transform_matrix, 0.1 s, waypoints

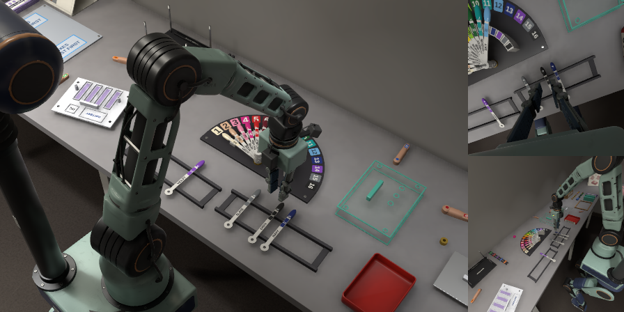R 424 -44 111, 1 1 -100, -5 -100 -1, 23. Base. Camera -277 -563 1238, 47 45 -76, 69 -72 0
matrix: 0.998 -0.055 0.009 0.424 -0.055 -0.998 0.010 -0.044 0.008 -0.010 -1.000 0.111; gripper: 0.023
base: 0.000 0.000 0.000

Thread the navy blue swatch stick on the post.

matrix: 0.999 0.034 -0.001 0.407 0.034 -0.999 0.005 -0.065 -0.001 -0.005 -1.000 0.106
base: -0.001 0.001 0.000
